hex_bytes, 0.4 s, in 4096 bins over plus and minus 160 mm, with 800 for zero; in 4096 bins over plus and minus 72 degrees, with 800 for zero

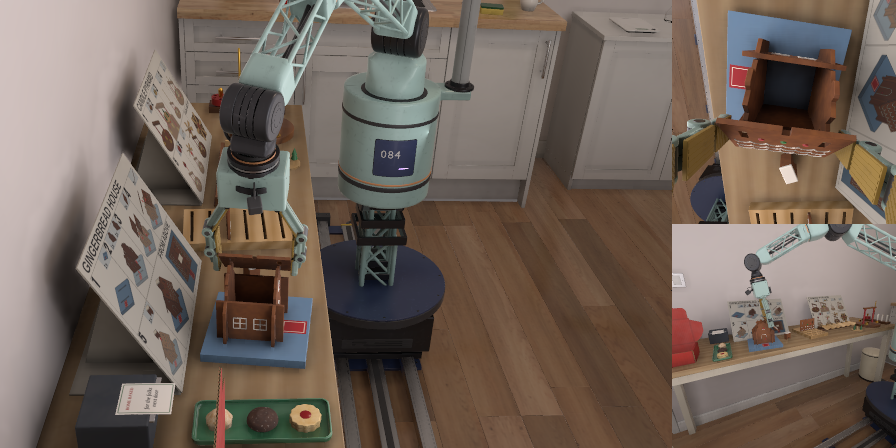R -107 809 1228, 1 98 18, -100 0 3, 135. Base. Camera 944, 3 50 86, 100 -6 0

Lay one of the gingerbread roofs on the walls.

86980384580080080048F800800800
